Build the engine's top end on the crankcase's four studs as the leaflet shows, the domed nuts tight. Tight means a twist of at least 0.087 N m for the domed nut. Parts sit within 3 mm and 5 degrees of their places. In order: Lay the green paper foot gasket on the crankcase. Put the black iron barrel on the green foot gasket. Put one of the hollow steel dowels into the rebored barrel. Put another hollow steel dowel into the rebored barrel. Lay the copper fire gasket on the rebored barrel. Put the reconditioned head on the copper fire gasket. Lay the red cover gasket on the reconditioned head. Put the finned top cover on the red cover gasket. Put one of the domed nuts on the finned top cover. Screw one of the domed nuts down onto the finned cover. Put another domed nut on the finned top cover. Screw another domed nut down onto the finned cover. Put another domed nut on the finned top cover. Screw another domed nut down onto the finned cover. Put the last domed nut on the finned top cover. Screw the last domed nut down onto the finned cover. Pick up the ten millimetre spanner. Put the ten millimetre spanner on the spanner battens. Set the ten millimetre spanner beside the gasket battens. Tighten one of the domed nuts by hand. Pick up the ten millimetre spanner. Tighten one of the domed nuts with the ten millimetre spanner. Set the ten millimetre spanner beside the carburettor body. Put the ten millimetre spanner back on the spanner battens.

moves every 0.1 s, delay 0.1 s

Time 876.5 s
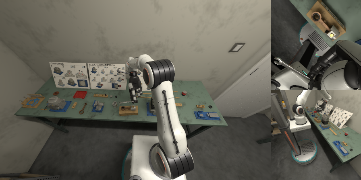C550 R499638344523506403499600506000t521554676i534575679m509577677r486560580l469559573e521556318 E503549

R503499499501478501500
R503500499501479501500
R503499500500479501500
R504499501500478500500
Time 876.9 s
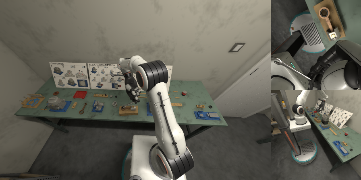C550 R502638344553508415496600506000t521554676i534575679m509577677r486560580l469559573e515556315 E503549

R503498503501478501500
R503498505501478501500
R503498508501478501500
R502499513501478502500
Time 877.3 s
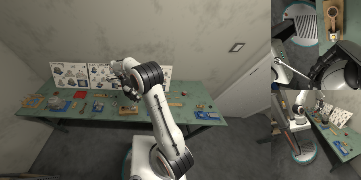C550 R504638348577509437493600505000t521554676i534575679m509577677r486560580l469559573e510555311 E503549

R502498517501478502500
R502497520501478502500
R503497521500478502500
R504498522500478502500
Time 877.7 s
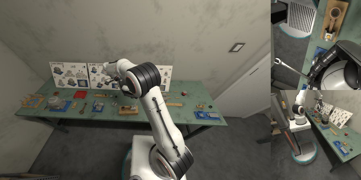C550 R506638357593511466490599504000t521554676i534575679m509577677r486560580l469559573e507553307 E503549

R505499522501478502500
R507500523501478502500
R509500524501479503500
R510501523501481503500
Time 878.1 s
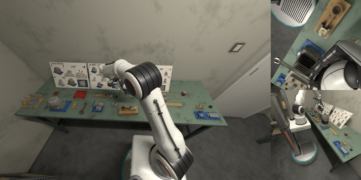C550 R508637369599513498487599500000t521554676i534575679m509577677r486560580l469559573e507550303 E503549

R511501521501483502500
R511502521501484502500
R512502521501485503500
R513503520501485503500
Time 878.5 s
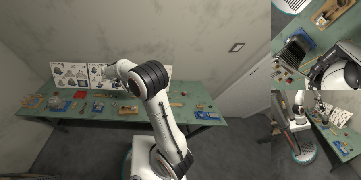C550 R511639381596515524485599497000t521554676i534575679m509577677r486560580l469559573e510547300 E503549

R513503520500485502500
R512503519500486502500
R511502517501488502500
R510501513501491502500
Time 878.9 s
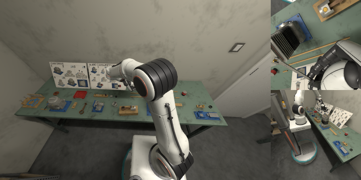C550 R516640392588517544483598495000t521554676i534575679m509577677r486560580l469559573e514544298 E503549

R507501508500493501500
R504500504500496501500
hold
hold
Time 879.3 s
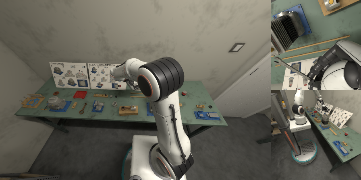C550 R518641397583518553483598493000t521554676i534575679m509577677r486560580l469559573e517542296 E503549

hold
R505504497501501499500
R508508495501502498500
R509511494501502498500
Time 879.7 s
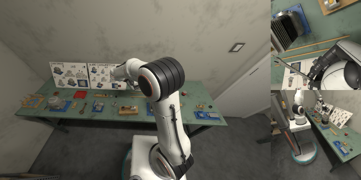C550 R518642396583518553483598494000t521554676i534575679m509577677r486560580l469559573e517542296 E503549

R507510494501501498500
R505509495
R503507497
R502504498
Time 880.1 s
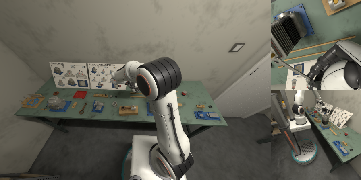C550 R521646394585515551485599496000t521554676i534575679m509577677r486560580l469559573e516543298 E503549

hold
hold
R502499497
R504500496
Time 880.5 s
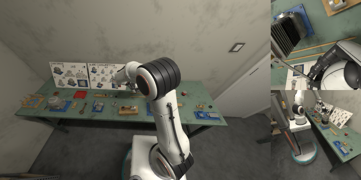C550 R521648394584515551485599496000t521554676i534575679m509577677r486560580l469559573e516544298 E503549

R505500495
R504500496
R503499497500501500500
hold
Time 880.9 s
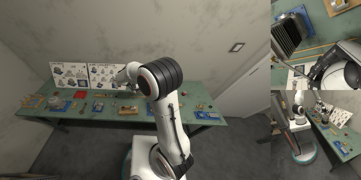C550 R523648393584515552485599496000t521555676i534575679m509577677r486560580l469559573e516543297 E503549

hold
R503499496499500501500
R504500495498500502500t500506498i499495498
hold
